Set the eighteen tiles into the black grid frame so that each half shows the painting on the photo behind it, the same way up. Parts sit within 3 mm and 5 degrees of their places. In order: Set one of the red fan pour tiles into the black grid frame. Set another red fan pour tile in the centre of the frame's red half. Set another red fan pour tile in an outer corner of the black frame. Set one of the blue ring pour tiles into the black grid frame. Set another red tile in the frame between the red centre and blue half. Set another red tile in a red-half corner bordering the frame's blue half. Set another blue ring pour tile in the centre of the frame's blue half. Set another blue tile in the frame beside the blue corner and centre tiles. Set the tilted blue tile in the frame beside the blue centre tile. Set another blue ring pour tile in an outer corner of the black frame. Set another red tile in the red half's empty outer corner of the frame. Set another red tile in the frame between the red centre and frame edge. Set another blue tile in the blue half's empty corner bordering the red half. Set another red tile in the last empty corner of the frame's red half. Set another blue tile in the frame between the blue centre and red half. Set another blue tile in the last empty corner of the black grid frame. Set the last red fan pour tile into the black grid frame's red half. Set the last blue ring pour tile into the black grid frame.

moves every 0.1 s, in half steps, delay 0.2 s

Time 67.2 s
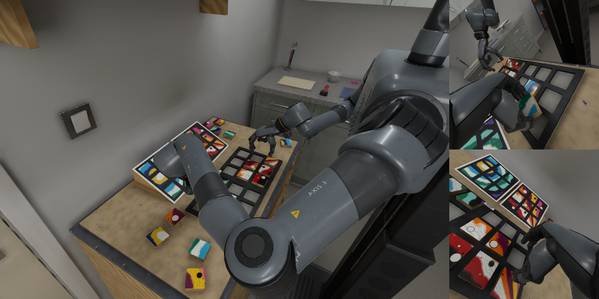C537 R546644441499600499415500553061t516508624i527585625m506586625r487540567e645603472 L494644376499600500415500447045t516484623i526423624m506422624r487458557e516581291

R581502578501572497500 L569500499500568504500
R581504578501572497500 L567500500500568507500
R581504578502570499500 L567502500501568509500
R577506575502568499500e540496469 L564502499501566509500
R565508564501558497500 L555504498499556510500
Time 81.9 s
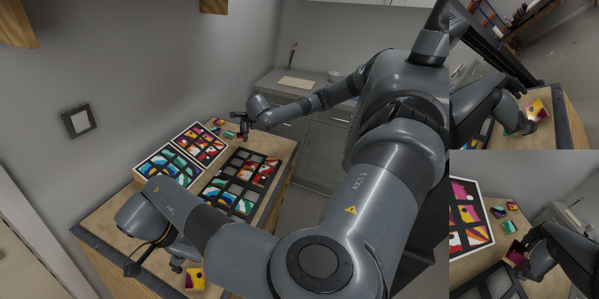C537 R527640463498600500498500600045t517516623i526578624m506578625r486542556e611600476 L487644316500600500400500498062t516493623i527414625m506414625r487459566e525559272

R502524441499558498500e411450483
R500520453499544498500e441476479
R500514472497524499500e470494485
R501508490497510499500
hold
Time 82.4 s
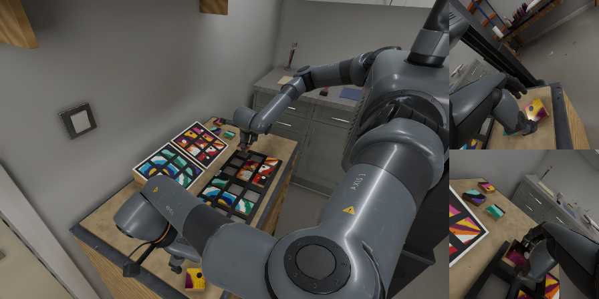C537 R529647450500600501546499589045t516516623i526578624m506578625r486543556e589579480 L487645316500600500400500498062t516493623i527414625m506414625r487459566e525559272

hold
hold
hold
hold
L500500500
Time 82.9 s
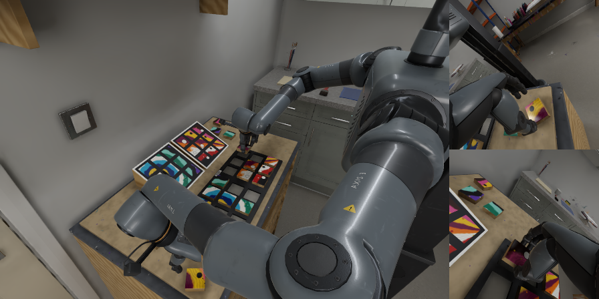C537 R529647450500600500548500588045t516516623i526578624m506578625r486543556e587580479 L487644317500600500400500498062t516493623i527414625m506414625r487459566e525560272

hold
hold
R499506498500498500500 L501508497
R501512497500496500500 L501518497
R502516499 L501528497
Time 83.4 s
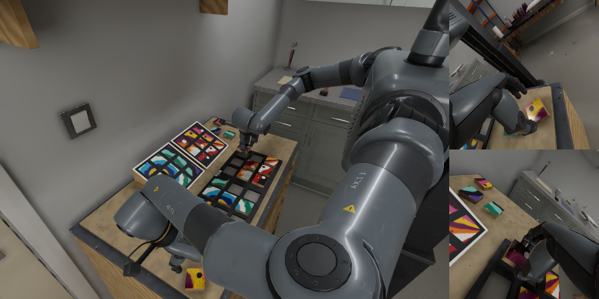C537 R529648450500600500548500588045t516516623i526578624m506578625r486543556e587580479 L487645317500600500400500498062t516493623i527414625m506414625r487459566e525560272

R500518500 L501530497t501497500i500503500m500503500
R500518500 L501530497t501491500i499505500m500508500
R501516502 L500528500t500489500m500510500
R500512500 L500520500t500495500i499505500m500505500
R500510500 L501512502t500497500i500505500m500504500
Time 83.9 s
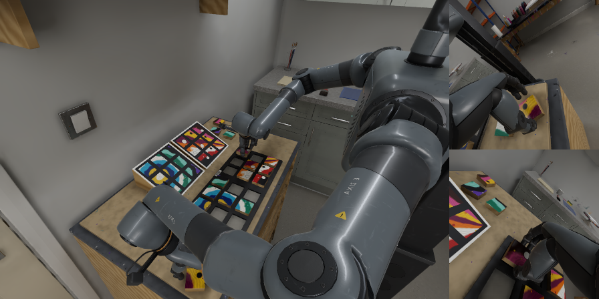C537 R529652450500600500546500589045t516516623i526578624m506578625r486543556e587581478 L487652316500600500400500498053t517488624i527418625m506419625r487459566e525564273

L500508500t500502500i500505500m500500499
Lt500498500i500501500m500502500
Lt501492499i500501500m500504499r500500498
R500500500 Lt501486498i500503499m500506499r500500497
Li500505499
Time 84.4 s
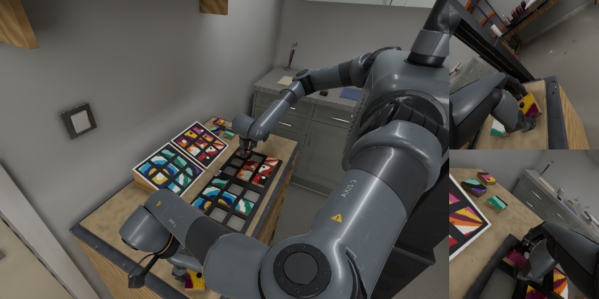C537 R529654450500600500546500589045t516516623i526578624m506578625r486543556e587582478 L487655316500600500400500498048t517486624i526422625m506422624r487459566e524566274

Lt501486498i500507499m500508498r500500497
Rt501510499i500495500m500494499 Lr500500497
Rt500503500i500498500m500498500 L500496500
Rt500499500i500501500m500501500 L500488500m500508499r500500497
Rt500499500i500502500 L500472500
R500498500t500499500i500502500m500502500 L502458503500498500500
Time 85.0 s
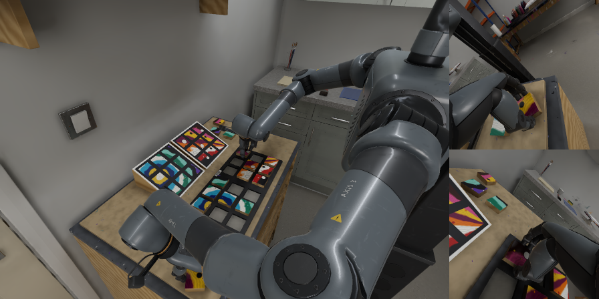C537 R529654450500600500546500589046t516516624i526578625m506578625r486543556e587582478 L487655316500600500400500498045t517484623i526422624m506422624r487459561e524566274

R502490499t500498500i500503500m500503500 L507454519500496500500r500499497
R500478500t500494500i501505500m500506500r500499502 L510460541500490500500
R499464503501498502500t501494500i501505500m500506500r500499505 L518478573500482500500
R497458506500494500500r500499505e501474513 L525492601502474499500
R488466519500482500500i500502500r500499505 L531498619502470499500
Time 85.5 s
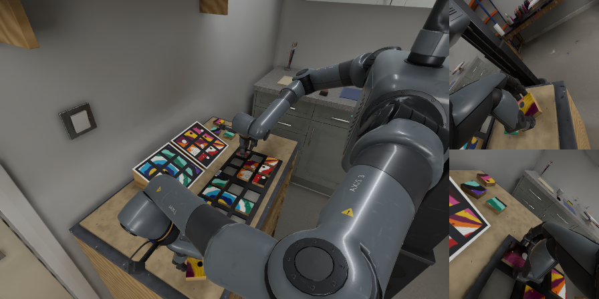C537 R529652450500600500546500589053t516512624i527582625m506582625r486543557e587582478 L488645320499600500400499494045t517484623i526422624m506423625r487458557e525561272

R475480533500468500500r500499505 L532500625501470497500
R467492547500452500500r500499504 L533502627501468497500e478538534
R459496557500442500500r500499503 L532500630500468500500
R457498560500438500500r500499502 L533498627500468500500
R455498561500436500500e525456527 L533498627502468499500
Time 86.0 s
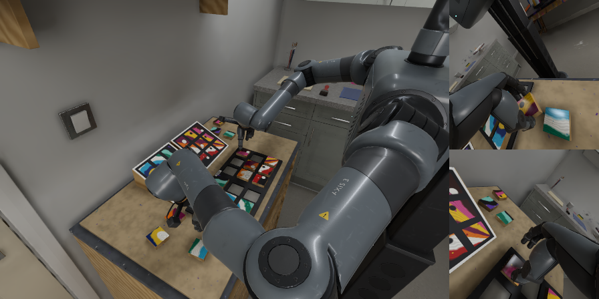C537 R526644455500600500530500596061t517508624i527585625m506586625r487541564e589573483 L496644348500600500404500471045t517484623i526422624m506423625r487458557e520570279

R456500563500436500500e529458525 L533500627503468501500
R454500564501436502500e532464523 L533502627503468501500
R453500562501436502500 L532500625502468499500
R455500561498436501500 L532500625502470499500
R454498564498438501500 L532500625506470499500
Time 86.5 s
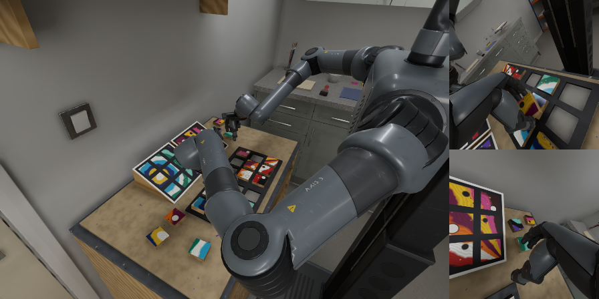C537 R514644471501600500471500596061t517508624i527585625m506586625r487540567e596563490 L505644382500600500417500444045t517484623i526422624m506423625r487458557e515581294

R454500564499438503500 L532502625508468498500
R455502561501436502500e505482504 L531504623509468495500
R458506559500438500500e493480500 L531506619509470495500
R462504550498448501500e484486496 L526508599507474496500
R471506538499462503500e483490494 L519508575507480496500
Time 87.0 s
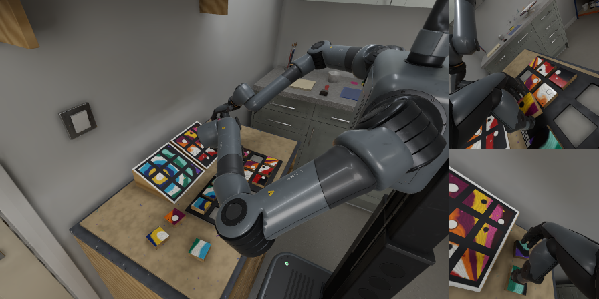C537 R500645490501600500419501558061t517508624i527585625m506586625r487540567e601558493 L515644420503600504440505420045t517484623i526422624m506423625r487458557e513591314

R483502522499478503500e488494495 L509506543506488499500
R493502509500490500500e494498497 L505506516
L501502502501498502500
hold
L499502498
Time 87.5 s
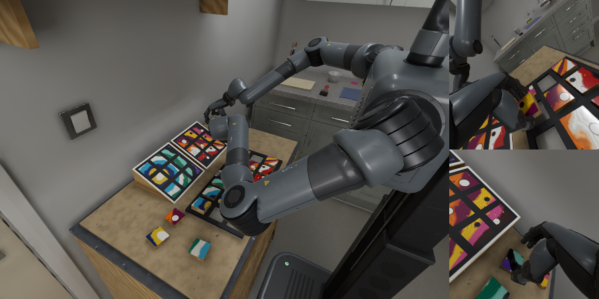C537 R494646499500600500405500531062t517508624i527585625m506586625r487540567e597555492 L519645438505599509453510413045t517484623i526422624m506423625r487458557e515596325

hold
hold
Lt500487498i500506500r500499500
hold
hold
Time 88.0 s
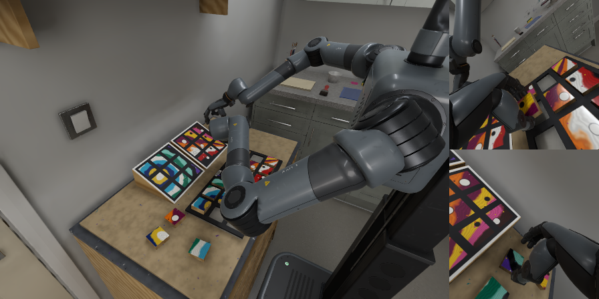C537 R494646499500600500405500531062t517508624i527585625m506586625r487540567e597555492 L520646438505599509453510412045t517484623i526422624m506423625r487458557e515596325

R502508499 L500506496500502500500
R503518501 L500512493
R501526502 L501516495500502500500
R501530502t500503500i500497500m500497500 L501516497
R500532500t500509500i499495500m500492500 L502516499
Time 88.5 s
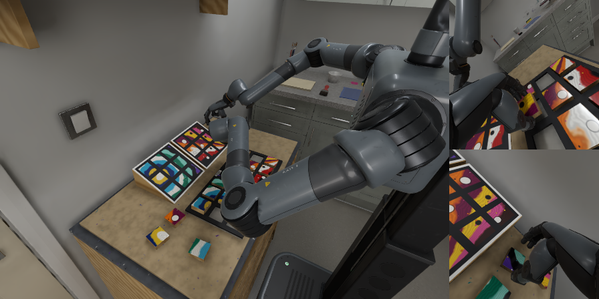C537 R494647499500600500405500531062t517508624i527585625m506586625r487540567e597556491 L519647437504599509452510413045t516484623i526422625m506422625r486457557e515597325

R500528500t500510500m500490500 L502514499
R500518500t500504500i500495500m500495500 L500512500
R500512500t500503500i500495500m500496500 L500510500
Rt500498500i500495500m500500499 L499506498
R500504500t500502500i500499500m500498499
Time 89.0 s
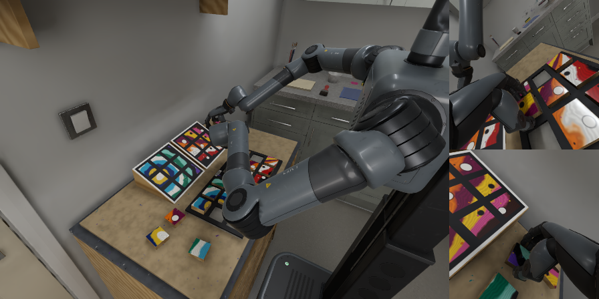C537 R494655499500600500405501531048t517515624i527581625m506578625r487540567e596562490 L520651436505599509452510413045t516484623i526422625m506422625r486457557e516598325

Rt501508499i500498500m500496499r500501498
R500502500t501514498i500497499m500494499r500500497
Rt501514498i500496499m500494499
Rt501514498i500494499m500492499r500500497
R498500501500498500500r500500497
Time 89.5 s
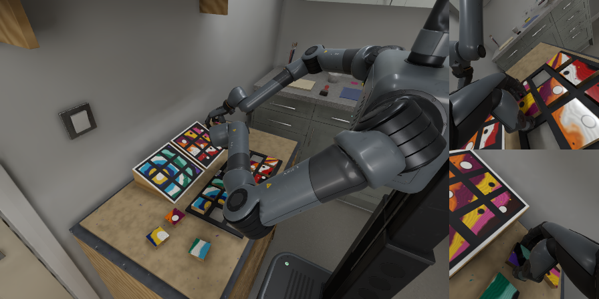C537 R494656499500600500405500531046t517515623i526578625m506578624r487541565e596562490 L520651436505599509452510413045t517484623i526422625m506422625r486457557e516598325

L499496498
Rr500500497 L499490498
L499490498
L500492500500502500500
Rr500501497 L503498501
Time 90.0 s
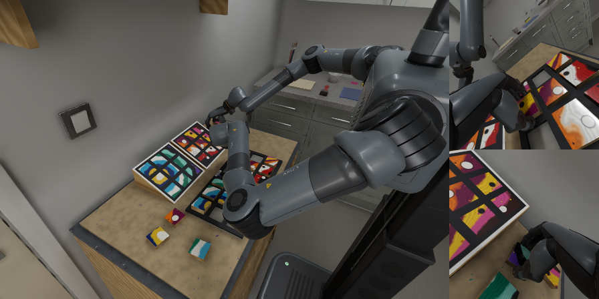C537 R494656499500600500405500530045t517516623i526578624m506577625r487540561e596562490 L520651436504599509452510413045t516484623i526422625m506422625r486457557e516598325

L503502501
L500506500
L500508500
Rr500502499 L500508500
L500506500
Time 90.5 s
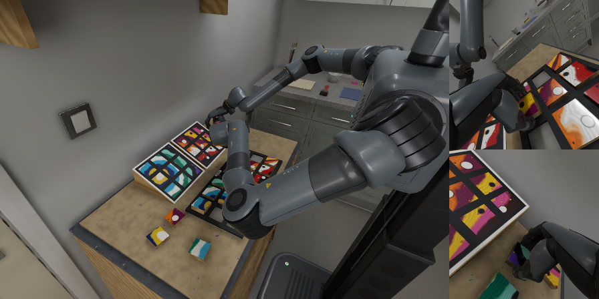C537 R494656499500600500405500530045t517516623i526578624m506577625r487541557e596562490 L520650436504599509451510413045t516484623i526422625m506422625r486457557e516598325

hold
hold
L499502498
hold
hold
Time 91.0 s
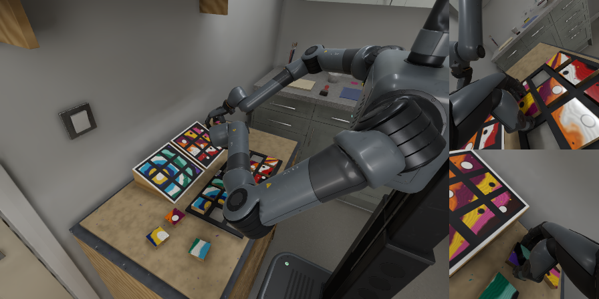C537 R494656499500600500405500530045t517516623i526578624m506577625r486543556e596562490 L520652436505599509451510413045t516484623i526422625m506422625r486457557e516598325

hold
R500496500 Lt501494500i500503500m500504499
R500490500 Lt501500500i500501500m500501500
R501470497 Lt500501500i500499500m500499500
R502452496 L501498497t500502500i500498500m500498500
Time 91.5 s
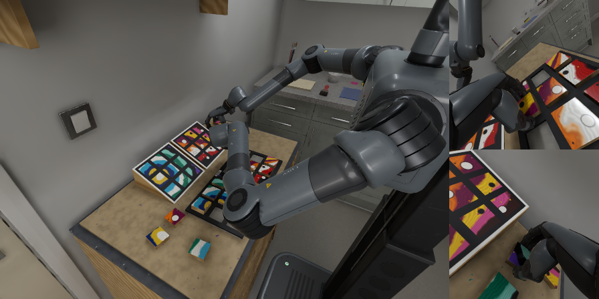C537 R494655499500600500405500530045t517516623i526578624m506577625r486543556e596562490 L520652436505599509451510413046t517484623i526422625m506422625r486457557e516598325

R512448486500494500500e522458513 L501492497t499502500i500498500m500498500
R527458470500486500500e530462515 L500482500t499503500i500497500m500497500
R547476447500476500500e542470517 L499470498498502501500t500503500i500497500m500497500
R566492424500468500500t500513498e554476517 L496464493497506502500i500498500r500501504
R576500409500462500500 L481470476491518505500t500505500i500496500m500496500r500501505
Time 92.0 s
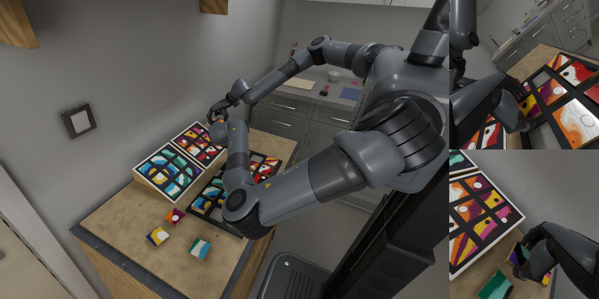C537 R498644495500600500403500523045t517516623i526578624m506577625r486543556e600554493 L520649436504600509451510413052t516487623i527418625m506419625r486457557e516598325

R574502401499460498500 L466482455489532509500t500504500r500501505
R568502395499458498500 L449492433491546508500m500497499r500501505
R562502389499458498500 L437498417495556503500r500501505
R557502385499458498500 L433498410498560501500r500501504
R552502383499458498500e498494501 L432500408500562500500
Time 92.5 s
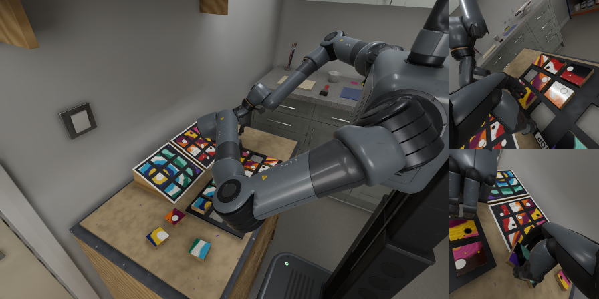C537 R516644472500600500400500491045t516516623i526578624m506577625r486543556e614550496 L513644426500600501432501427061t516492623i527414625m506414625r487459562e511590323

R547502382500458500500e483494498 L433500407498564501500
R538502380500458500500e468504498 L433500407498564501500
R531502380497458499500e456506493 L432502408498562501500
R524502379497458499500e446510488 L432502408498562501500e493486504
R516500377497458502500e437516484 L432502408498562501500e489476504
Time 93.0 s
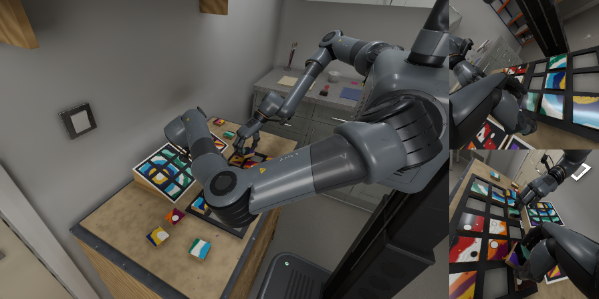C537 R530644437499600500413500450045t516516623i526578624m506577625r486543556e613550496 L492644399499600501402499482062t516492623i527414625m506414624r487460566e507583321

R512500375493458504500e428520477 L432502408498562501500e483460503
R504504377491460505500e422520470 L432500408498562501500e479446501
R498508383491462505500 L436502410498560501500e484452496
R495510401494468506500 L443502422498552501500e491470493
R492510423494474506500 L457502442498540501500e496478493
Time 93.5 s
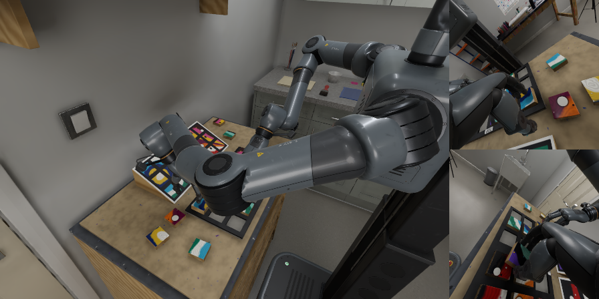C537 R533645403497600495439494421045t516516623i526578624m506577625r486543556e595554491 L474644375500600501408500538062t516492623i527414625m506414624r487460566e503573321

R495508456495486503500 L475502466499524503500e495484496
R500506484498494501500 L490502487e496486500
R501502497 L499500498498502501500
R500500500498500501500
hold
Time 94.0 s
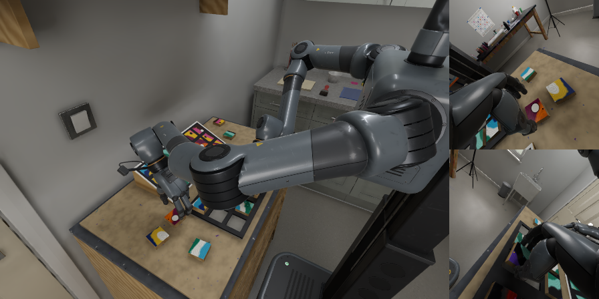C537 R531647389495600491453490412045t516516623i526578624m506577625r486543556e582558483 L465645364500600501420500560062t516492623i527414625m506414624r487460566e501567319

hold
hold
hold
hold
R501504502 L500510500
R499510503500498500500 L499520498500502500500
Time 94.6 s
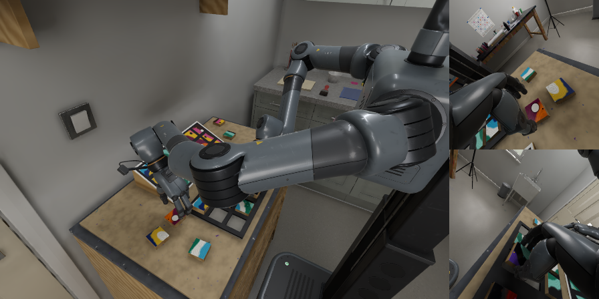C537 R531647389495599490453489412045t516516623i526578624m506577625r486543556e582558483 L465644364500600500420500560062t516492623i527414625m506414624r487460566e501567320

R499514503 L498528497
R498514501 L498530497t500497500i500501499m500503500
R500514500 L500530500t500494500i499507499m500508500
R500512500 L500528500i499510500m500511500
R501510502 L500522500t500495500i499506500m500505500
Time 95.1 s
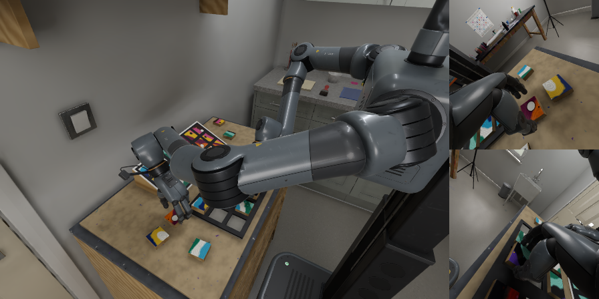C537 R531650389495599490454489412045t516516623i526578624m506577625r486543556e582560483 L465650363500600500420500561061t516492623i527414625m506414624r487460566e502570322

R502506499 L502514499t500496500i500505500m500504500
R502504499 Lt500499500i500501500m500501500
R501502502 L500502500t501494500i500503500m500503500r500500499
Lt501489499i500504500m500505499r500500497
L500500500t501487499i500506500m500506499
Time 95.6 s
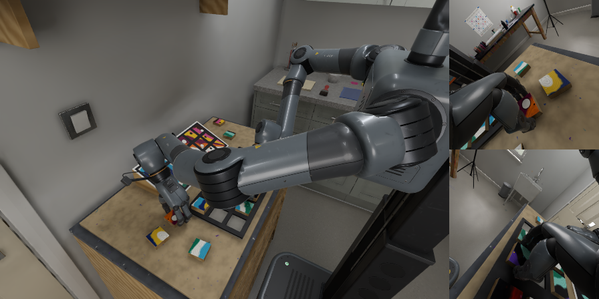C537 R531652389495599490454489412045t516516623i526578624m506577625r486543556e582562482 L465655363500600500421500561048t516487623i526423624m506423624r487460566e502572323

Lt501486498i499507499m500507498r500500497
Lm500508498r500500497
Rt501510499i500496500m500494499 Li499507499
Rt500503500i500499500m500498500 L500496500m500507499r500500497
Rt500499500i500501500m500501500 L500488500
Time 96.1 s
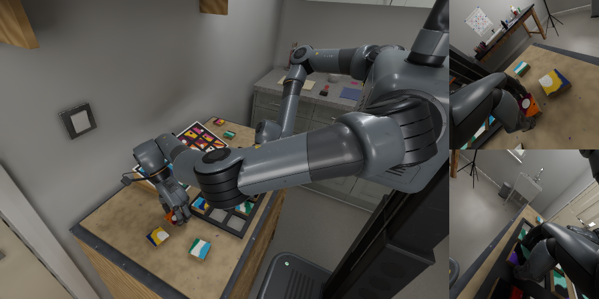C537 R531652389495599490454489412045t516516623i526578624m506578625r486543556e582562483 L465655363500600500421500561045t516485623i526424625m506424624r487460562e502572323

Rt500499500i500501500m500501500 L500470500r500500497
R500498500t500498500i500502500m500502500 L502456503
R502490499t500497500i500502500m500502500 L509454511500492500500
R502482499t500496500i500503500m500503500 L516460519500484500500r500499499
R499472503503500498500t500497500i500502500r500499503 L528476535500470500500e496490500
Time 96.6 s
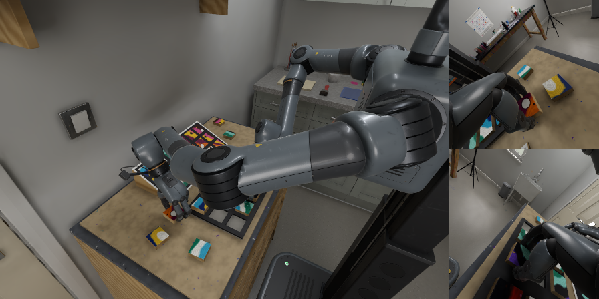C537 R531652389495599490454489412049t516514623i527580624m506580625r486543556e582562483 L465649364500600500420500561045t517485623i526424625m506424625r487460558e502570321

R497464511505500497500r500498506 L537492550499458498500e500496504
R493470535509500495500t500496500i500504500m500504499r500497506 L543500558501452497500r500499499
R486482564512500493500r500498507 L547500560502450499500
R480490593510500494500 L548498562502448499500
R476496614507502496500m500501500r500500504 L547498560499448498500
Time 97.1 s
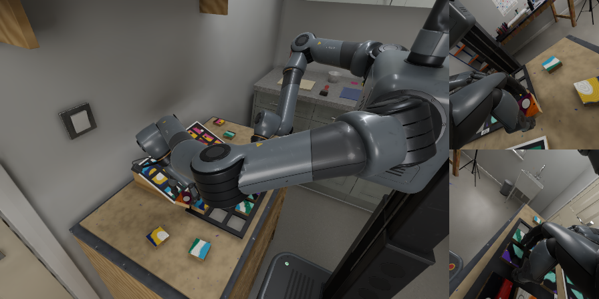C537 R530645395498600496453495412058t516509623i527584624m506584625r487541562e580551483 L474644376500600500404500529045t517485623i526424625m506424625r487458557e501568321

R475500624 L547500560499448498500
R474500629 L548500562502448499500e502502487
R474500629e491446473 L547500560502448499500e503502482
R472498626500500500500e507486500 L544498560502448499500
R475500626e526520529 L544500560502448499500
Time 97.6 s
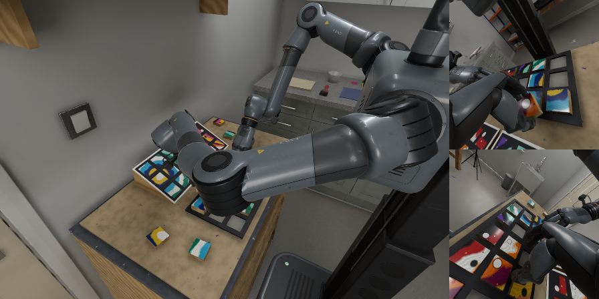C537 R525644424500600499452499412062t516507623i527586624m506586624r487540567e579526478 L487644391500600499401500486045t517485623i526424625m506424625r487458557e502571318

R477502630502502499500e529532534 L548500562503448498500
R479504631e522534526 L548502562505448497500
R476500628e519542524 L546502559507448496500
R474502625e516556523 L544504555509448495500
R473504620e515570521 L541504555509452495500
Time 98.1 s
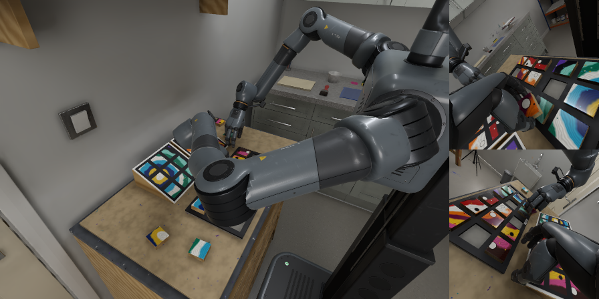C537 R518644459500600500452500412062t516507623i527586624m506586624r487540567e584530483 L500644407501600501419502441045t517485623i526424625m506424625r487458557e503572315

R479506603500502500500e511568514 L537506548506460494500
R485506581e504556507 L530508538506468494500
R491504547e500538504 L519506521505482497500
R495502519e502518503 L509504507504492500500
L502502499
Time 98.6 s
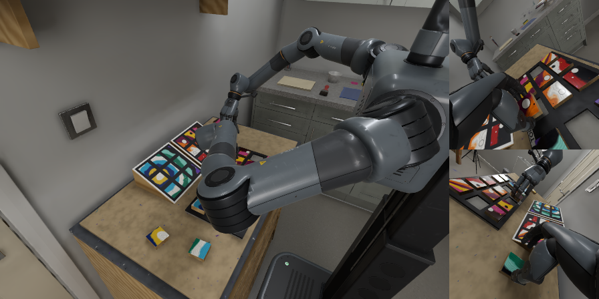C537 R512645488501600499451500413062t516507623i527586624m506586624r487540567e587546487 L510645421505600507450509414045t517485623i526424625m506424625r487458557e505575313

hold
hold
hold
hold
hold
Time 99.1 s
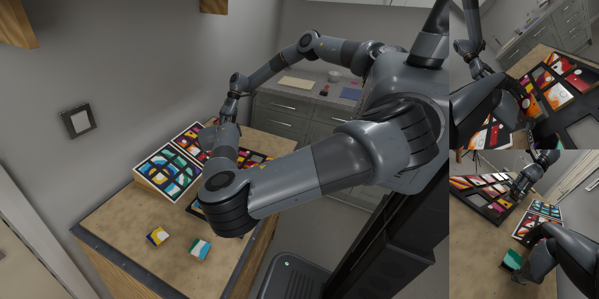C537 R512646490500600500451500413062t516507623i527586624m506586624r487540567e587549487 L511646422505599510453511412045t517485623i526424625m506424625r487458557e505576313

hold
R502508499 L503506498500502500500
R503518501 L506512499
R502526503e507530500 L504518500500502500500
R500530504t501503500i500496500m500497500e507538500 L501518502
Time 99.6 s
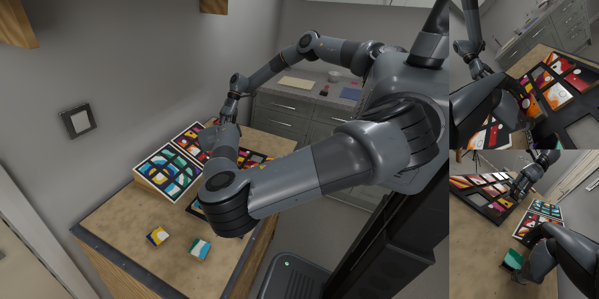C537 R512647490500600500451500413062t516507623i527586624m506586624r487540567e587549487 L512647422505599510452511413045t517485623i526424625m506424625r487458557e505577313

R501532502t501509500i499494500m500492500e506538499 L500518500
R499528498t500511500m500490500 L500516500
R501520497t500505500i500495500m500495500 L501512497
R500510500t500503500i500495500m500501500 L501508497
R502508499t500499500i500500501m500499500
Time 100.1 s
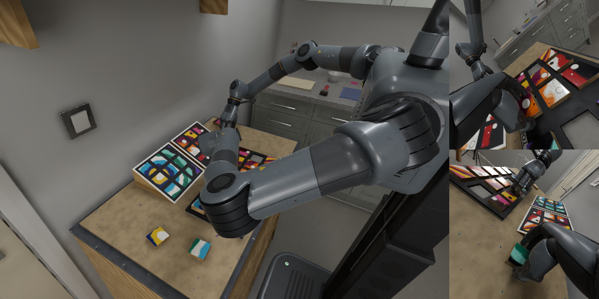C537 R512654491500600500451500413050t517514624i527581624m506579624r487540567e588558487 L512651422505599510452511413045t517485623i526424625m506424625r487458557e506579314

Rt500505500i500499500m500496500r500500499 L500502500
Rt501510499i500496500m500494499r500500497
Rt501514498i500494499m500493498
Rr500500497
Rt501514498i499493499m500492498r500500497
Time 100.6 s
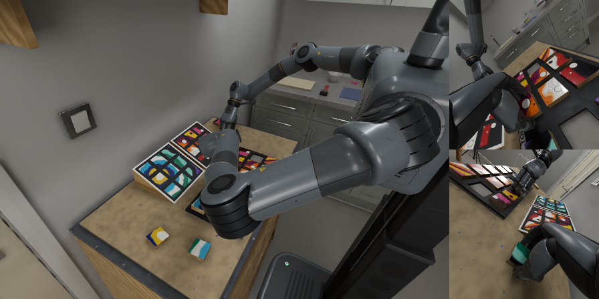C537 R512656491500600500451500413046t517516624i526579625m506578625r487540565e588559487 L512652422505599510452511413045t517485623i526424625m506424625r487458557e506579314

Rt501513498m500492499r500500497 Lt500490499i500505499m500506498r500499500
R500494500r500500497 Lt500497500i500502500m500502500r500499500
R500488500r500500497 Lt500501500i500499500m500499500r500501500
R500470500 Lt500501500i500499500r500501500
R501452497r500501497 Lt500502500i500498500m500498500
R500448484 L502492499t500503500i500498500m500498500
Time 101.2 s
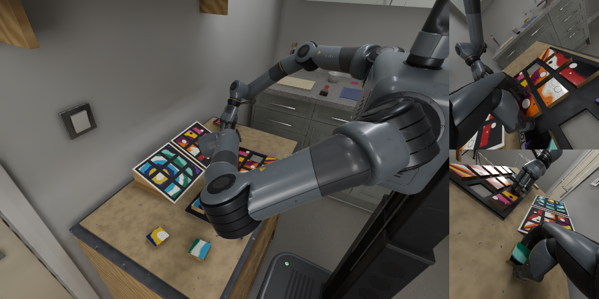C537 R512655491500600500451500413045t517516623i526578625m506578625r487540560e588559487 L512652422505599510452511413047t516486623i526423625m506423625r486457557e506579314

R502458464 L501482497t500504500i500496500m500496500
R504474435 L498470497498498501500m500496500r500500501
R504490412r500502499 L497464490494494501500t500501500r500501505
R505498397 L490470464490480503500t500503500i500495500m500495500r500502506
R506500392 L482482434487464505500r500502506
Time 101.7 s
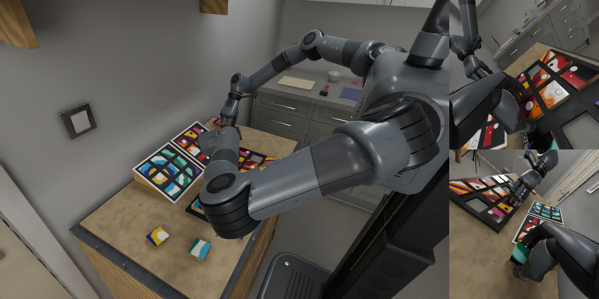C537 R512645485500600500451500413045t517516623i526578625m506578625r487541557e592548489 L512650421505599509452510413054t516489623i527419625m506419625r487458557e505578313

R506498388 L475492403489448504500r500500505
R507498387498498501500 L470498383494436501500i500499500r500500504
R507498387 L467502373497430499500
R507500389 L466502371497428499500
R506500392 L466502371500428500500
